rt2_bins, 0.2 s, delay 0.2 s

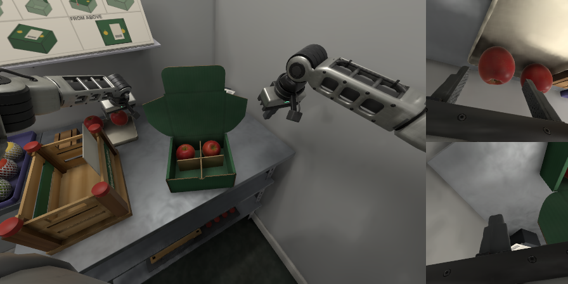R 587 -64 173, 35 17 -92, -46 89 -2, 0. L 596 544 83, 28 56 -78, -84 54 8, 84. Base. Head 13 46. Camera 119 18 497, 68 15 -72, 22 -98 0

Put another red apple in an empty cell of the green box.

0 128 128 128 128 128 128 247 130 133 121 128 128 128 60 128 128 128 128 128
